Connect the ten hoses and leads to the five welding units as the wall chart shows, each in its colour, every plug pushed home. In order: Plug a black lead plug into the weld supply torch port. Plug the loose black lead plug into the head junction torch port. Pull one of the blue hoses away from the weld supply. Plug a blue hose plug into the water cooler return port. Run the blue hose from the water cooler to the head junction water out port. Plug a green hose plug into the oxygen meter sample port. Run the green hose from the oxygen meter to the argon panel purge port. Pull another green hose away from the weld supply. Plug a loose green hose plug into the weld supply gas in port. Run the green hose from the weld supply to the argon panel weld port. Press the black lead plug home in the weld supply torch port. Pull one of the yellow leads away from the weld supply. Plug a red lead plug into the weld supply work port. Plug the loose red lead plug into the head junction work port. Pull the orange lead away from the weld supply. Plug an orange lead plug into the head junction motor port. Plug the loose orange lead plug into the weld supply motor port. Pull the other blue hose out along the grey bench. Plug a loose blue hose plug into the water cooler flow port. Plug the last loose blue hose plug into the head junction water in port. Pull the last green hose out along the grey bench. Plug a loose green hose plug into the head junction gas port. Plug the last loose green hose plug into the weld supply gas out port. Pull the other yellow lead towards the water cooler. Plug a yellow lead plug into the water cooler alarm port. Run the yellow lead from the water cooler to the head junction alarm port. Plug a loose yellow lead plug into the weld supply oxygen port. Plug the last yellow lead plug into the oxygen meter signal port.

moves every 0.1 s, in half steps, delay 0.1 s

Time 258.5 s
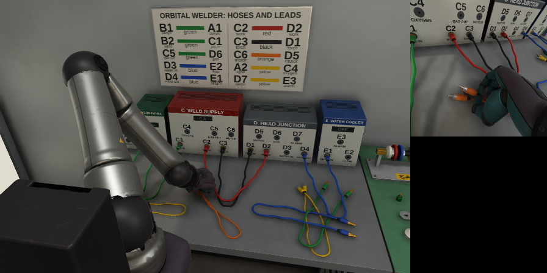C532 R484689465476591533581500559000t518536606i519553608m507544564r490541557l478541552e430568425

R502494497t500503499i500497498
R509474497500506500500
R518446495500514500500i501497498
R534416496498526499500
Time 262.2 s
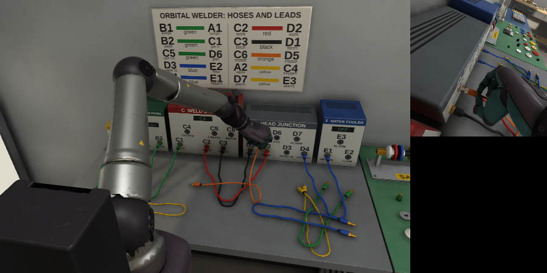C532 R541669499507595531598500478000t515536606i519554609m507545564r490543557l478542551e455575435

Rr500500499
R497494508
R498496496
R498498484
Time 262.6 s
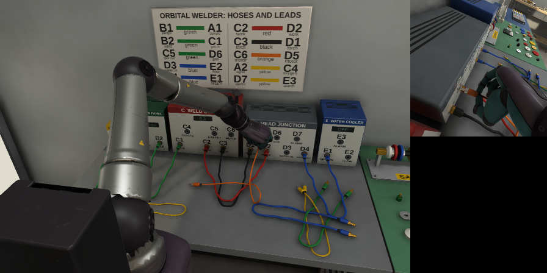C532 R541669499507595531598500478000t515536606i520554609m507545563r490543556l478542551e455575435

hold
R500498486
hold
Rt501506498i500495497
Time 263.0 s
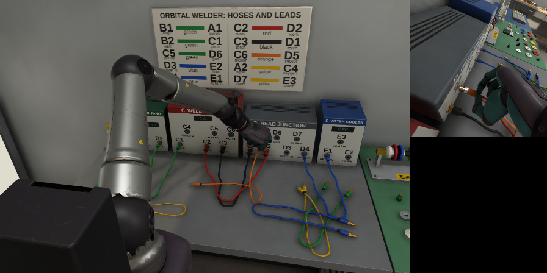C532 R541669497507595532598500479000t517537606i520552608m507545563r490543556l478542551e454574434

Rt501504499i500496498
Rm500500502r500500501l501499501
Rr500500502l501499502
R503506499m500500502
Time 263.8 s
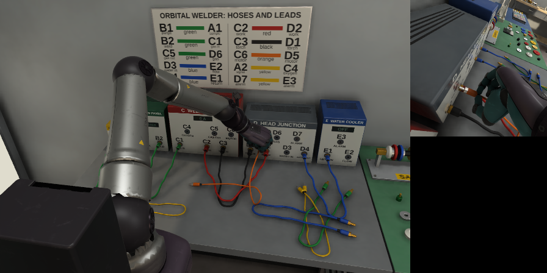C532 R541671497507595532598500479000t516536607i519553609m507545565r490543558l479541553e454575434

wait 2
R500498500
R500496500
R499496504
R500496507
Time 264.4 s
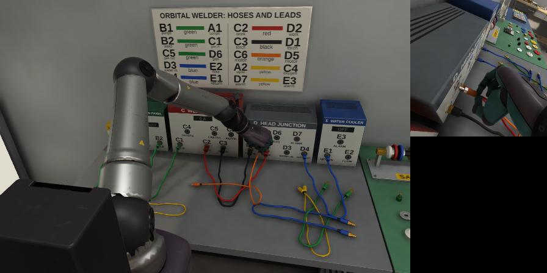C532 R541672498507595532598500479000t516536607i519553609m507545565r490543558l479541553e454576435

R499492509
R498486511
R496484509
R497484512t502505498i501495497m500500501r500499501
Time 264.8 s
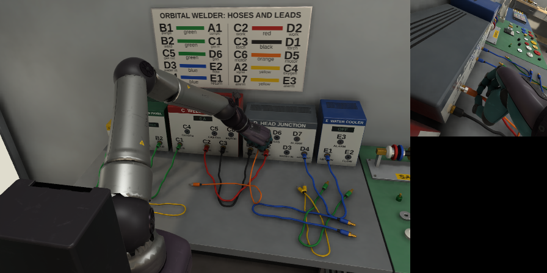C532 R541671499507595532598500479000t516536607i519553609m507545565r490543558l479541553e455576435

Rt502506497i501494496r500499500
Rm500500499r500500499l500500499
Rt502507497i501492495m500500498r500501498
Rt503508496m500500498l500501499
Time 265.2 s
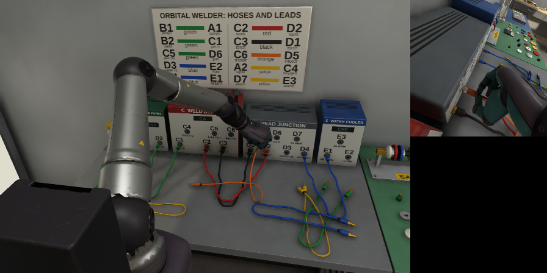C532 R541669500507595531598500478000t516536607i519553609m507545566r490542558l479541552e455575435

Ri502491494m500500498
Rr499500499
R499496504t502510495i502490493
R498494506t503515492i503486490
R496492509i503485489
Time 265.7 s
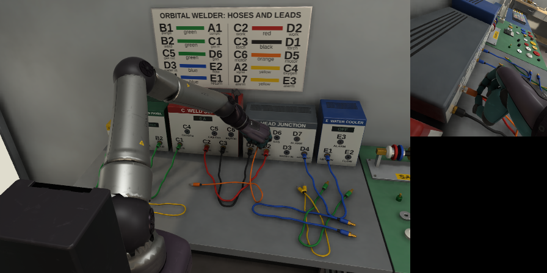C532 R541669500507595531598500478000t516537606i519553609m507545563r490543556l478542551e455575435

R497492512t503515492
R497492512
R497492515
R498494518
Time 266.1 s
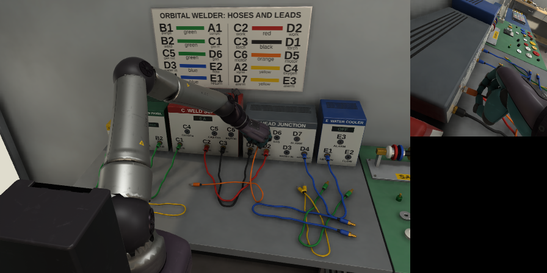C532 R541669500507595531598500478000t515538606i519554609m507545563r489543556l478542551e455576435

R498494521
R500494522
hold
hold
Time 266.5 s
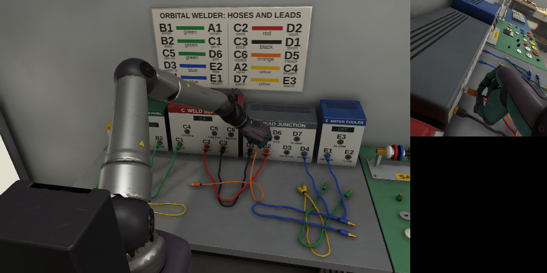C532 R541669501507595531597500478000t514538606i519554609m507545563r489543556l478542551e455576435

R500494512
R498496506
R499496502
R497496501
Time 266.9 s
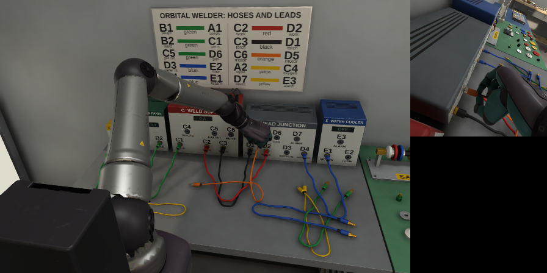C532 R541669501507595531598500478000t514538606i519554609m507545563r489543556l478542551e455576435

R497496501
hold
hold
hold
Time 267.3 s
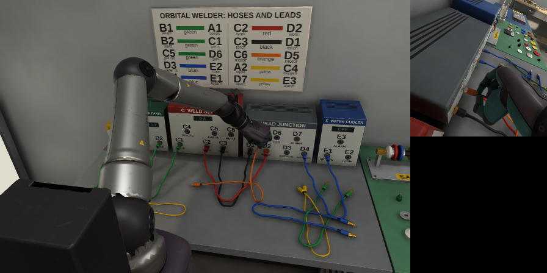C532 R541669500507595531598500478000t515538606i519554609m507545563r489543556l478542551e455576435

R498494506t505517489i505482486
R498494511t505518489i505481486
R497494515i505481485r500501499l500500499
R496492517
R496492521
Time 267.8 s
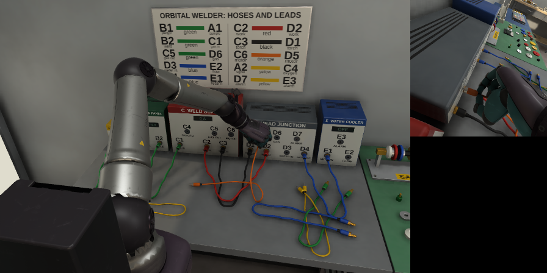C532 R541669500507595531598500478000t515539606i519554609m507545563r489543556l478542551e455576435

R496490524
R497490527
R497490529
hold
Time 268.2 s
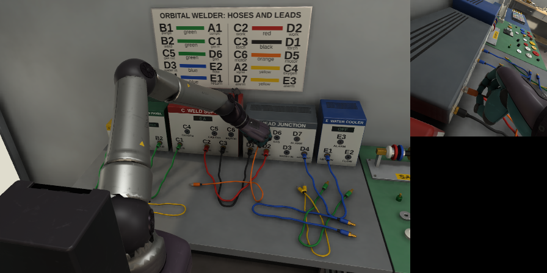C532 R541669501507595531597500477000t514539606i519554609m507545563r490543556l478542550e455577435

R498492521
R498494511
R500496500
R501496496
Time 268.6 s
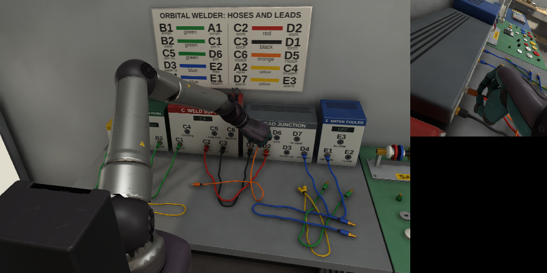C532 R541669502507595531597500478000t514539606i519554609m507545563r490543556l478542550e455577436

R499496494
R499496494
hold
hold
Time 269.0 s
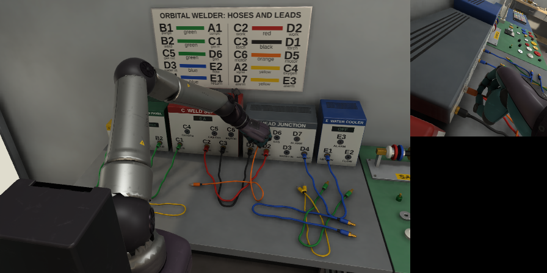C532 R541669501507595532598500479000t515539606i519554609m507545563r490543556l478542550e455576435

hold
R500496500
Rt503512492i503487490m500500503r500499502l500499501
R502496501t502501498i501499496m499499506r500498505l501497504
Rt502494501i499508498r501496507l501497509
R500496500t502492502i499509499m500499508r500498507
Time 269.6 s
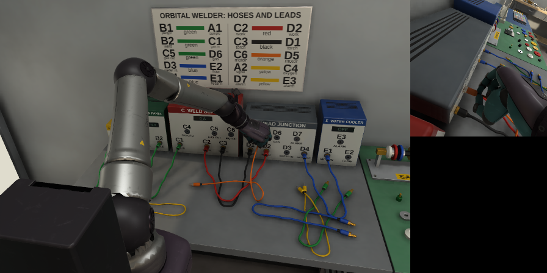C532 R541669501507595532598500479000t516538606i519554609m507544566r490542558l478540552e455576435

Rt502492502i499509500
Rt500497500i499503501m500500505r500501503
Rt500500499
Ri500499500
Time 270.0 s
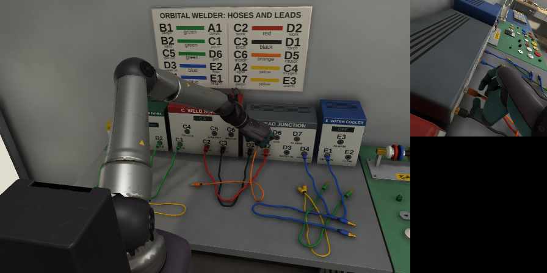C532 R541669502507595532598500479009t518530607i518564608m506543574r490540565l478539560e455576435

hold
R499488494500498500500t500501500i500499500
R494466487500496500500i500499500
R478456469505482496500
R453462440511458490500
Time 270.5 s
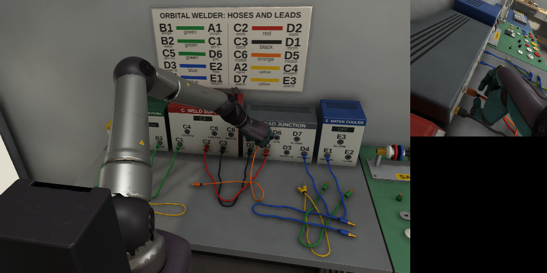C532 R541667501507595532598500480007t518531607i518563608m506543574r490541566l478539560e454574434

R426478416518432488500
R401490406523406487500
R382496410524388489500e550400413
R367498422522376495500e592414414
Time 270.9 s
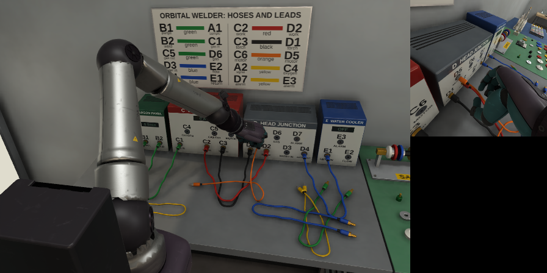C532 R531663491501592540599494510006t518532607i518563608m506543574r490541566l478539560e451560424

R359502431515370503500e610436424
R354514438503366507500e608464444
R361536445491370506500e591496478
R389572458483378503500e573536527
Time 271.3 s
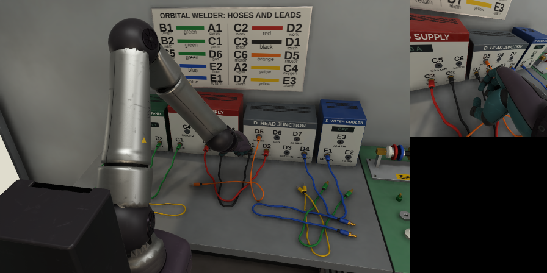C532 R510663479475588539570489570006t518532607i518563608m506543574r490541566l478539560e464549412

R422600473478396500500
R452604485482424498500
R474586492488452500500
R489552495494474498500
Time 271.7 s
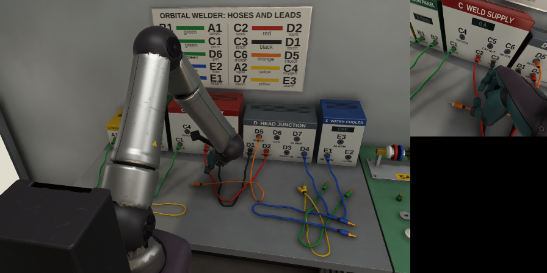C532 R493676473460591510518497598006t518532607i518563608m506543574r490541566l478539560e474556418

hold
hold
hold
hold
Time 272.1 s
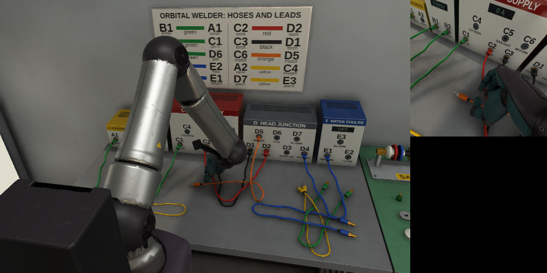C532 R492683473459591503507500600006t518532607i518563608m506543574r490541566l478539560e476561422

R491514499500508500500
R481526497500516500500
R474542495500522500500
R474548495502522501500
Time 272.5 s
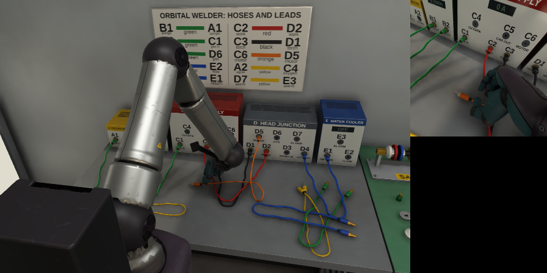C532 R490685473460591505512500599006t518532607i518563608m506543574r490541566l478539560e476562423

R482548495
R491542496500508500500
R495530497
hold
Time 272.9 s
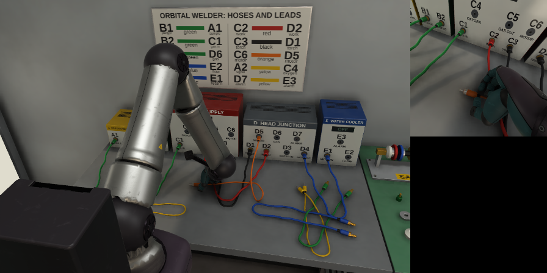C532 R488693473460591508520500598006t518532607i518563608m506543574r490541566l478539560e476566426

hold
Rt500504500i501495500
hold
Ri501495500
